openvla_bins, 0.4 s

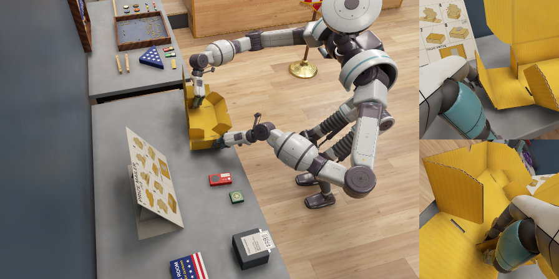R -85 -200 1954, -30 71 64, 19 70 -69, 0, tips 18 46 152, 30 63 153, 6 64 153. L 88 28 1708, -22 35 91, 96 -7 25, 85, tips 21 14 152, 21 -129 152, 8 -54 93. Base. Camera 1303, -2 -69 -72

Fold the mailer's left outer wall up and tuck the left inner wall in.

128 128 128 128 128 128 0 128 128 128 128 128 128 128 128 128 130 93 142 104 71 138 183 128 128 128 129 128 128 128 128 128 128 128 128
